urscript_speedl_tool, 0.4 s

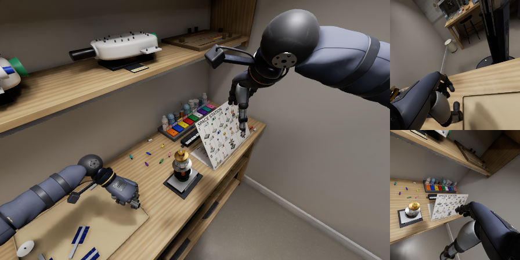R 114 249 362, 0 100 0, -3 0 100, 96, tips 15 -12 123, 21 106 124, 4 106 125, -13 107 122, -28 104 102. L -258 639 285, -1 100 -3, -96 0 28, 14, tips 17 -26 107, 17 -66 108, 6 -43 75, -10 -40 66, -21 -39 60. Base. Head -2 41. Camera 776, 0 65 76, 100 0 0

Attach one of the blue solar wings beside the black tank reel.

speedl(in_tool([0.000, 0.000, 0.000, 0.00, 0.00, 0.00]), a=5) # right
rq_move(0) # right
set_thumb([0.000, 0.000, 0.000]) # right
set_index([0.000, 0.000, 0.000]) # right
set_middle([0.000, 0.000, 0.000]) # right
set_ring([0.000, 0.000, 0.000]) # right
set_little([0.000, 0.000, 0.000]) # right
speedl(in_tool([0.176, 0.096, 0.100, -0.03, 0.03, 0.38]), a=5) # left
rq_move(228) # left
set_thumb([0.001, -0.003, -0.002]) # left
set_index([0.001, 0.007, -0.002]) # left
set_middle([0.000, 0.000, -0.003]) # left
set_ring([0.000, 0.000, 0.000]) # left
set_little([0.000, 0.000, 0.000]) # left
set_base([0.000, 0.000, 0.000])
set_head([0.00, 0.00])
